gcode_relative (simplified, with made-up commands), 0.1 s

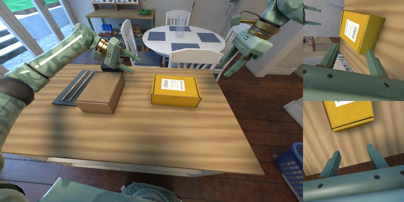R 615 -211 191, -1 25 -97, 100 5 0, 60. L 597 164 170, 4 -87 -50, -2 50 -87, 60. Base. Camera 208 14 421, 62 12 -77, 19 -98 0

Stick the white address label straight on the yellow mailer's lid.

M2
